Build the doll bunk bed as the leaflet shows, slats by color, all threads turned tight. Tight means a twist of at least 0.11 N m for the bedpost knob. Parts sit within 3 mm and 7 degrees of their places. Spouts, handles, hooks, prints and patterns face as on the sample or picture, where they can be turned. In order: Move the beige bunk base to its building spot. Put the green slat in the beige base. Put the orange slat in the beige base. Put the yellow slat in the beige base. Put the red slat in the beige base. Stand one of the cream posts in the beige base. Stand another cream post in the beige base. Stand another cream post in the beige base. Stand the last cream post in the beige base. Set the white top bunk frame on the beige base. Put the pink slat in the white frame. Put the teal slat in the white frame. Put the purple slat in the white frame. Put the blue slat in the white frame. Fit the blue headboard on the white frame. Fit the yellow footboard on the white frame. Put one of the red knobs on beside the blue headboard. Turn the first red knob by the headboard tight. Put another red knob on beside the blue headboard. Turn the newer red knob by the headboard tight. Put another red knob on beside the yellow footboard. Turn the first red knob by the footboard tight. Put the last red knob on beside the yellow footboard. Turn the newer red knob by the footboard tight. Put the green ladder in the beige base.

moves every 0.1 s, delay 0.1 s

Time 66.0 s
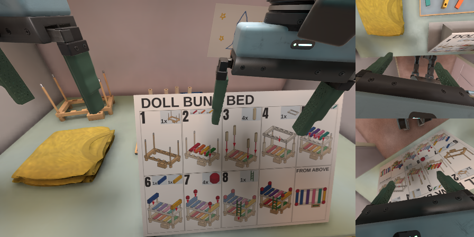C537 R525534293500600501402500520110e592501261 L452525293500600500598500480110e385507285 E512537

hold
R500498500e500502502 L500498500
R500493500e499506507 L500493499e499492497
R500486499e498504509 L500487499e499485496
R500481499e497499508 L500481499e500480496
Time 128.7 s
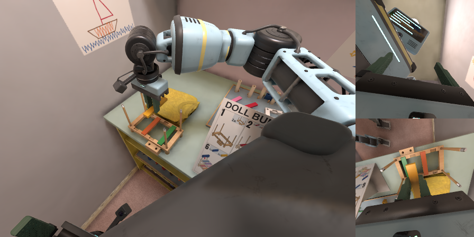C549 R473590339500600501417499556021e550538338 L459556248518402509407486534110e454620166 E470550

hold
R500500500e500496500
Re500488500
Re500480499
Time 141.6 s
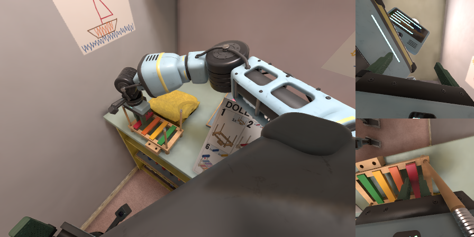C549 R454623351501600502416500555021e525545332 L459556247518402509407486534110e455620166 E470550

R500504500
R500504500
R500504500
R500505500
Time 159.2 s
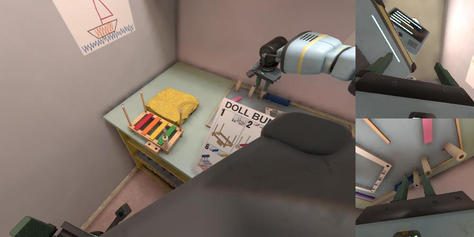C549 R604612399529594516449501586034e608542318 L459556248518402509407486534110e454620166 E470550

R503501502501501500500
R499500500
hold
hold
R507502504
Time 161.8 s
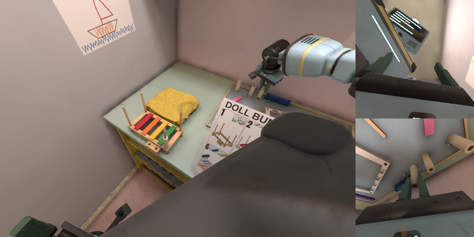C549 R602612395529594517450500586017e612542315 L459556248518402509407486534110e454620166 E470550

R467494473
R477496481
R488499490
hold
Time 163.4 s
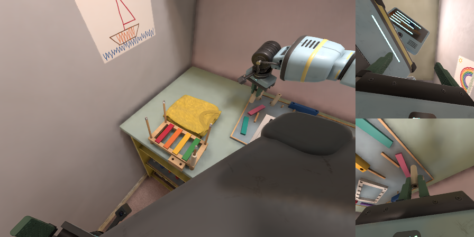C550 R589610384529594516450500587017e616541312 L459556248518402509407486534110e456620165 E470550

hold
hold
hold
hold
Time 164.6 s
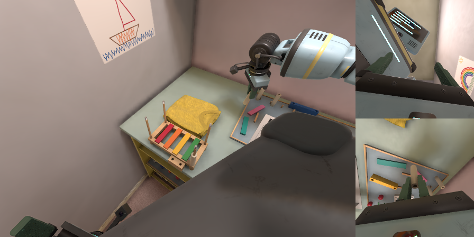C549 R572601369519598506510492599017e615540312 L459556248518402509407486534110e454620166 E470550

R465481467498539507500
R465481468497539506500
R465481468496539505500
R465480468495539504500e495492506
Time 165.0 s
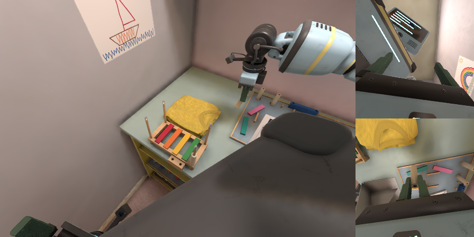C549 R557593355509599495563498578017e614539313 L459556248518402509407486534110e454620166 E470550

R465480468494539502500
R465480468493538501500
R465481468493538501500
R465480468492539500500
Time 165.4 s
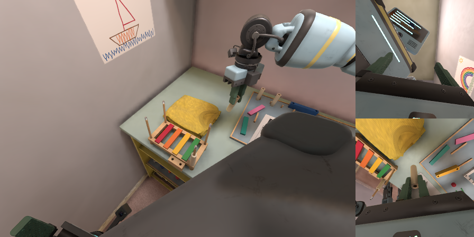C549 R542584341499599484595506532017e610536316 L459556248518402509407486534110e454620166 E470550

R465480468491538499500
R466482468490537497500
R468485471490535497500e488490509
R478497480492525498500
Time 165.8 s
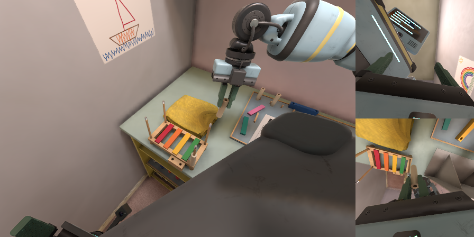C549 R527576327490596474597504476017e605533320 L459556248518402509407486534110e454620166 E470550

R489509490495513499500
R496510496
R499504499500501500500
hold
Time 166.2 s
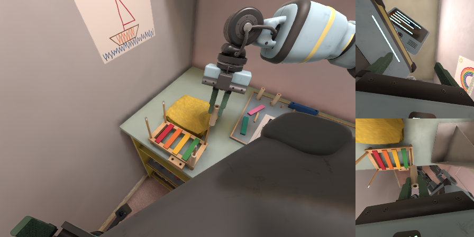C549 R522578323486594470591500459017e604533321 L459556248518402509407486534110e454620166 E470550

hold
hold
hold
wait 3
R499501501502500499500
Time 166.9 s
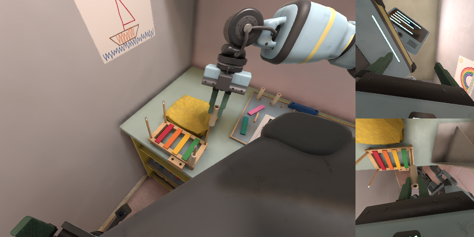C549 R522578323486595471591500459017e604533321 L459556248518402509407486534110e454620166 E470550

R498502501505500498500
R498503501505500498500
R499504501
R500505500
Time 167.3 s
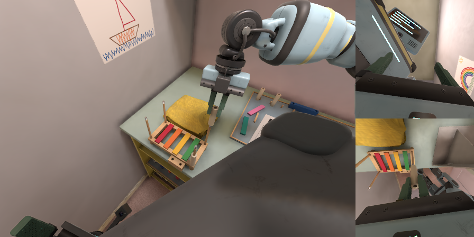C549 R522579324489596476591501459017e603533322 L459556248518402509407486534110e454620166 E470550

R500505500
R500505500
R500505500
R500505500
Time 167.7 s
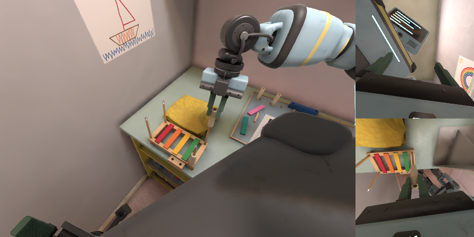C549 R522581324489596476591501459017e603534322 L459556248518402509407486534110e454620166 E470550

R500505500
R500505500
R500505500
R500504500
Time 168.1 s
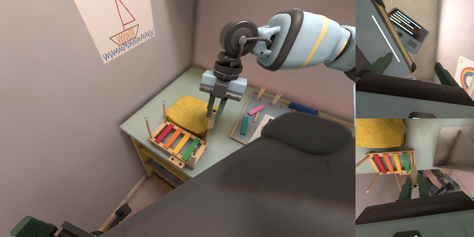C549 R522583324489596476591501459017e603534322 L459556248518402509407486534110e454620166 E470550

R500500500
hold
hold
hold
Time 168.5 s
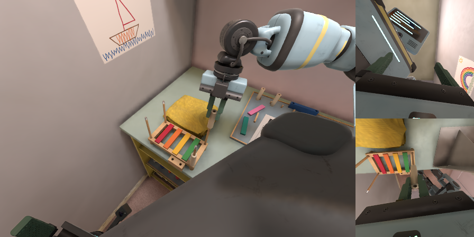C549 R522583324489596476591501459017e603534322 L459556248518402509407486534110e454620166 E470550

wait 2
R501500500
R501501501
hold
R500501499
R499500498
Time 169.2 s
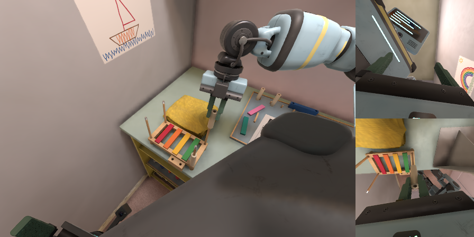C549 R522583324489596476591501459017e603534322 L459556248518402509407486534110e454620166 E470550

R499500500
hold
R501500500
hold
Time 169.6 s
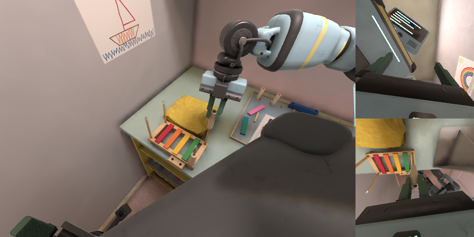C549 R522583324489596476591501459017e603534322 L459556248518402509407486534110e454620166 E470550

hold
hold
R500502500
R500504500
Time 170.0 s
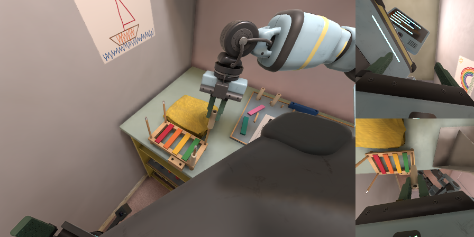C549 R522583324489596476591501459017e604534322 L459556248518402509407486534110e454620166 E470550

hold
hold
hold
R500511500
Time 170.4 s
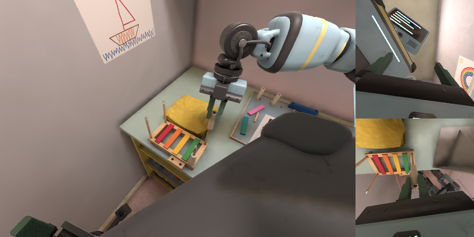C549 R522584323489596476591501459017e604535322 L459556248518402509407486534110e454620166 E470550

R500524500
R500533500
R500537500
R500540500
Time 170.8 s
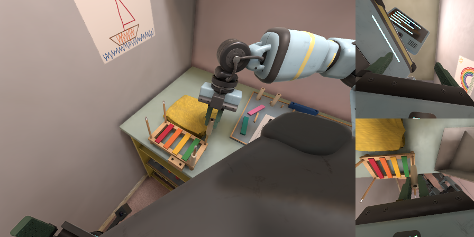C549 R522597323489596475591500459017e603539322 L459556248518402509407486534110e454620166 E470550

R500538501
R500530501
R500521500e496503502
R500514500
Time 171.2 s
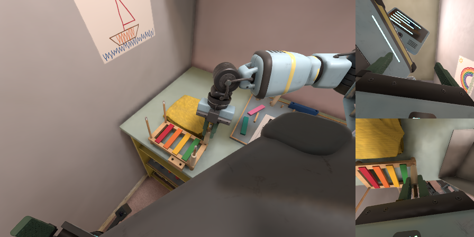C549 R522611324489596475591500459017e602542323 L459556248518402509407486534110e454620166 E470550

R499509500
R500505500
hold
hold
R500501500501500499510
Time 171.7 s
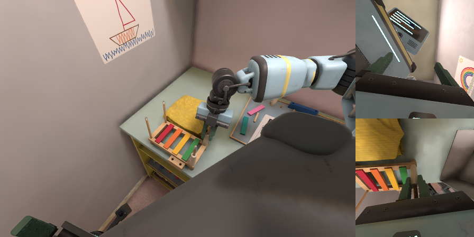C549 R522613324489596476591501459017e602543323 L459556248518402509407486534110e454620166 E470550

hold
R500501500500500500500
hold
hold
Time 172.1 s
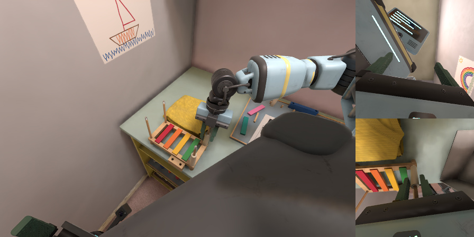C549 R522613324489596476591500459027e602543323 L459556248518402509407486534110e454620166 E470550

hold
R500487500
R501474501
R505464508501499500500
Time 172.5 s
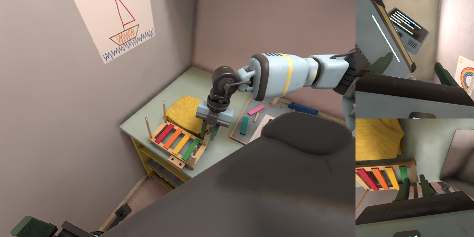C549 R522608324489597476591501459027e603541323 L459556248518402509407486534110e454620166 E470550

R512463517502496500507
R521476532503493501500
R529494545504490501500
R534506552504489500500
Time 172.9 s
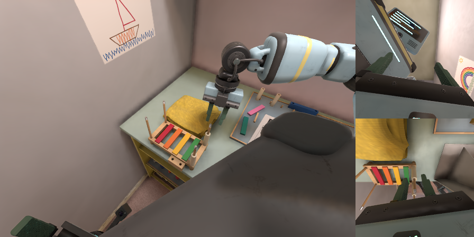C549 R530598337490597480595503468034e607539319 L459556248518402509407486534110e454620166 E470550

R535509552505489500500
R536509551505489500500e504499497
R538509551505489500500e501498499
R540508549505488500500
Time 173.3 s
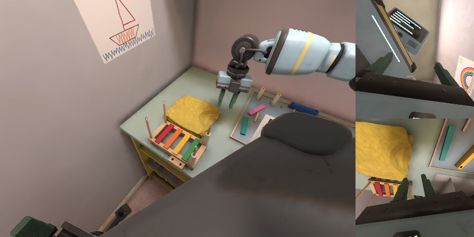C549 R546601359493599484599505485034e609539318 L459556248518402509407486534110e454620166 E470550

R542509547505488500500
R544510545506488499500
R546509543506488499500
R549509540505489499500
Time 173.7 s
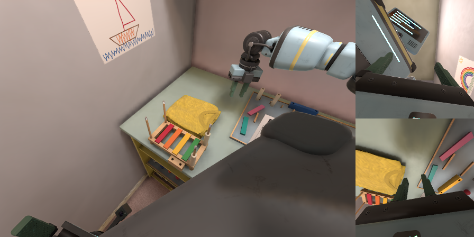C549 R565605378495599490600505503034e608541319 L459556248518402509407486534110e454620166 E470550

R550509538505489499500
R551509536505488498500e492499506
R552508535505488498500
R548507532505489498500
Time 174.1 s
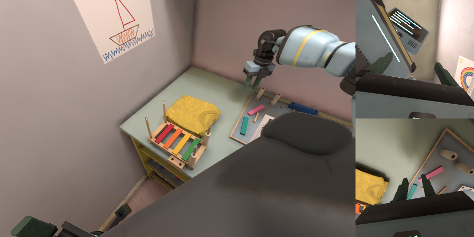C549 R587608393498600496598503520034e604541321 L459556248518402509407486534110e454620166 E470550

R544508529504491498500
R537507524503492499500
R528505520503493499500
R518503513
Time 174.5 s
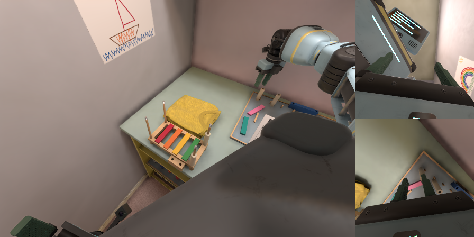C549 R604610403500600500595500532034e594545328 L459556248518402509407486534110e454620166 E470550

hold
hold
hold
hold
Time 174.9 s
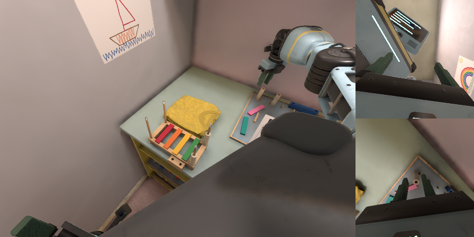C549 R605611405501600501595499533034e591546329 L459556248518402509407486534110e454620166 E470550

R500501499
R502505493
R505510488
R505514489
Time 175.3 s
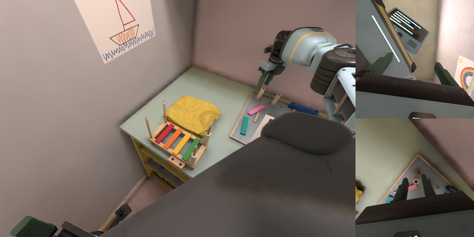C549 R606613402501600501595499533034e597546326 L459556248518402509407486534110e454620166 E470550

R502517493
R500517497500499500500
R500514499
R500508500
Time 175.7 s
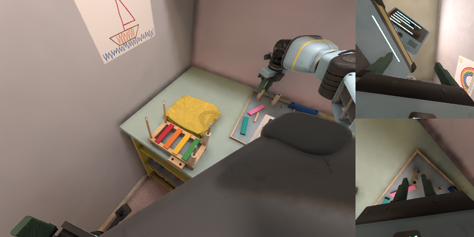C549 R607620400501600501594499533034e598548325 L459556248518402509407486534110e454620166 E470550

R500504501
hold
hold
hold
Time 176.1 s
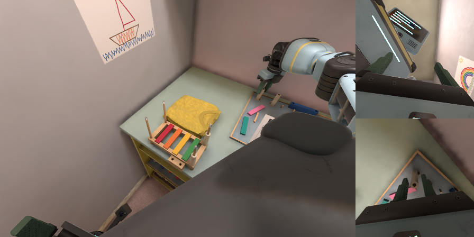C549 R607621401501600501594499533034e598549325 L459556248518402509407486534110e454620166 E470550

R500500499500500500466
hold
R500500500
hold
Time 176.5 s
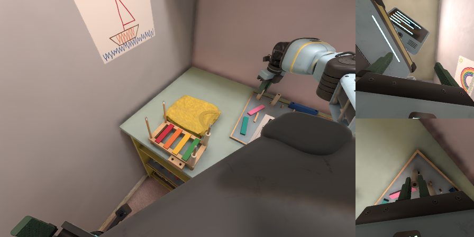C549 R607621400501600501594499533018e598549325 L459556248518402509407486534110e454620166 E470550

hold
hold
R497489499
R491478497
R478476491
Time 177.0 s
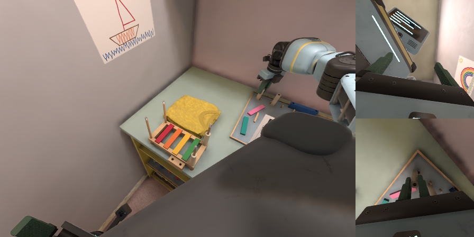C549 R606618400501600501594499533018e600546324 L459556248518402509407486534110e454620166 E470550

R464480486500499500500
R453481483
R446481480500499501500
R443481478500498501500
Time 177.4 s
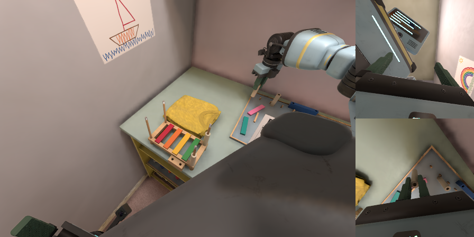C549 R589609394501600502594499534018e607542319 L459556248518402509407486534110e454620166 E470550

R442481477499498500500e499492501
R441481478e493491506
R441481478499498500500
R442481478
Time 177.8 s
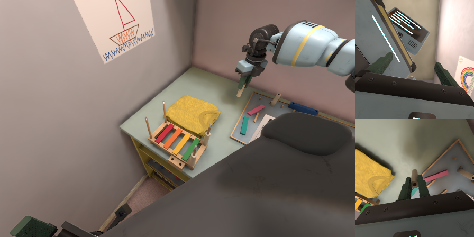C549 R564600384501600502593499536018e606539320 L459556248518402509407486534110e455620166 E470550

R442481478500498501500
R442481478
R442481478e474490516
R442481479499498500500e471489516
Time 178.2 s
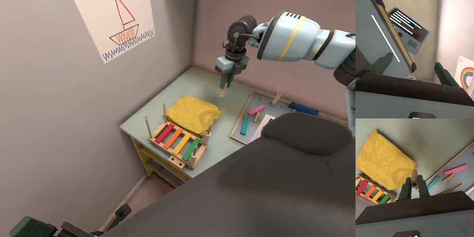C549 R539592375500600502592499538018e597536326 L459556248518402509407486534110e454620166 E470550

R443481479e468490516
R443481478e463489516
R442481478500499500500e461487514
R442481478500498501500
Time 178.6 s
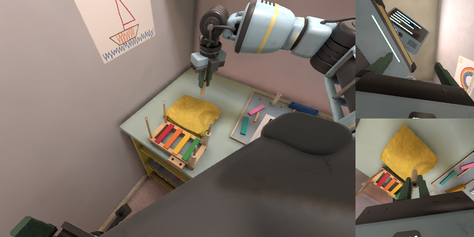C549 R514584366500600501592499540018e581531333 L459556248518402509407486534110e454620166 E470550

R442482479500498500500
R444482479500498500500
R446484480
R459494484500499501500
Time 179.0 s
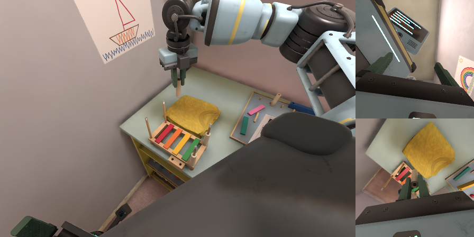C549 R490576356500600501590499543018e561526336 L459556248518402509407486534110e455620166 E470550

R478507491
R493512498
R499507500
hold
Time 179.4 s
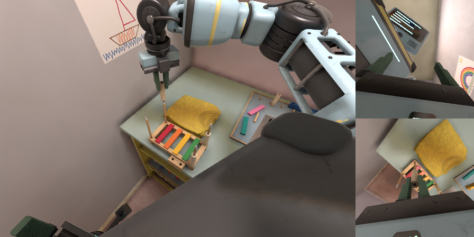C549 R481578353499600501590500543018e556528337 L459556248518402509407486534110e454620166 E470550

hold
hold
hold
hold
hold
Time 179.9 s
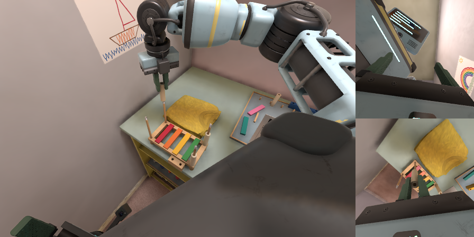C549 R481578353499600501590500543018e556528337 L459556248518402509407486534110e454620166 E470550

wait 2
R501502500500500499500
R501504499
R501505499
R500504500
R500504500
